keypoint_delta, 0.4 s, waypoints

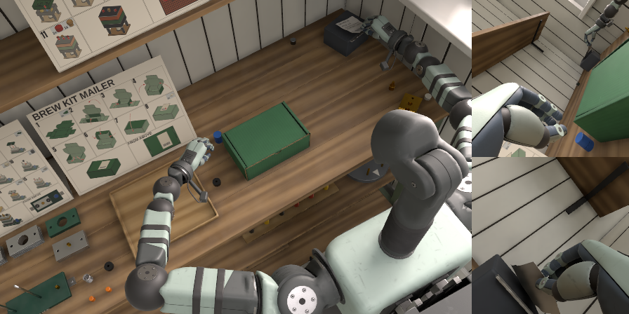R 297 1064 1099, -44 60 67, -40 -80 45, 0, tips 13 35 104, 17 45 104, 3 42 105, -10 39 102. L -211 1045 645, 24 81 53, -35 58 -73, 6, tips 12 -30 104, 18 -49 106, 4 -49 105, -11 -49 103. Base. Camera 2030, -11 85 51, 99 13 0

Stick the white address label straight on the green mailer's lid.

R478459496500500499500500499t502512495i500493498m501496498r500498499 L500500500498502496501497502t500500500i500500500m500499500r500500500 B500500500
